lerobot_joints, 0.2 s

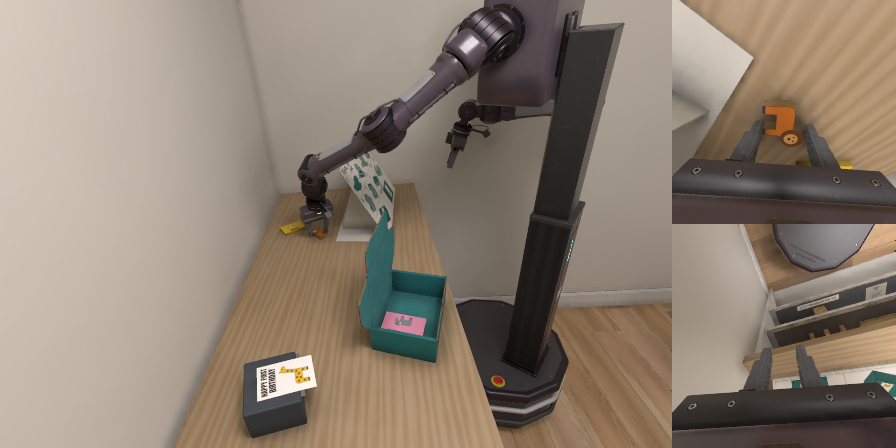R joints -33 17 -27 129 14 -77 -10, 295 -107 962, 23 11 -97, -44 90 0, 30. L joints 39 40 -52 41 -51 -14 44, 551 403 836, 22 -10 -97, 42 91 0, 52. Torso joints 920. Base. Camera -285 1129 1494, 62 -61 -50, -74 -66 -11
{"right_j1.pos": -32.9, "right_j2.pos": 16.6, "right_j3.pos": -26.9, "right_j4.pos": 129.1, "right_j5.pos": 14.3, "right_j6.pos": -77.2, "right_j7.pos": -9.6, "right_grip.pos": 27, "left_j1.pos": 39.4, "left_j2.pos": 39.7, "left_j3.pos": -51.6, "left_j4.pos": 41.1, "left_j5.pos": -50.5, "left_j6.pos": -13.6, "left_j7.pos": 43.8, "left_grip.pos": 47, "t1.pos": 920.4, "forward.pos": 0.0, "left.pos": 0.0, "turn_left.pos": 0.0}

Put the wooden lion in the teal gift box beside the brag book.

{"right_j1.pos": -32.9, "right_j2.pos": 16.6, "right_j3.pos": -26.9, "right_j4.pos": 129.1, "right_j5.pos": 14.3, "right_j6.pos": -77.2, "right_j7.pos": -9.6, "right_grip.pos": 27, "left_j1.pos": 39.3, "left_j2.pos": 39.7, "left_j3.pos": -51.6, "left_j4.pos": 41.2, "left_j5.pos": -50.6, "left_j6.pos": -13.5, "left_j7.pos": 43.8, "left_grip.pos": 38, "t1.pos": 920.4, "forward.pos": 0.0, "left.pos": 0.1, "turn_left.pos": 0.0}
